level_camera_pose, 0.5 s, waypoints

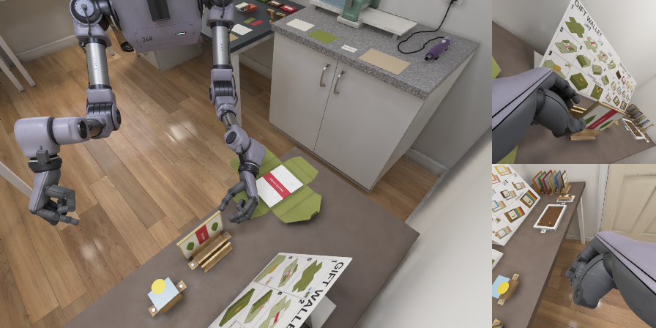R -439 600 309, 60 75 -29, -70 31 -65, 0, tips 21 44 81, 20 47 125, 5 43 74, -11 40 66, -27 38 60. L -64 690 375, -72 21 -66, -68 0 73, 28, tips 15 -25 125, 22 -69 125, 5 -68 125, -11 -40 66, -27 -38 59. Base. Camera 765, -1 78 63, 100 2 0
R390650327560575471430531435000t500500500i500500500m500500500r500500500l500500500 L484672344428521434432500573028t500500500i500500500m500500500r500500500l500500500 B500500500

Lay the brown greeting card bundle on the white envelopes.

L478673338428521434432500573029t500501499i500499500m500501500
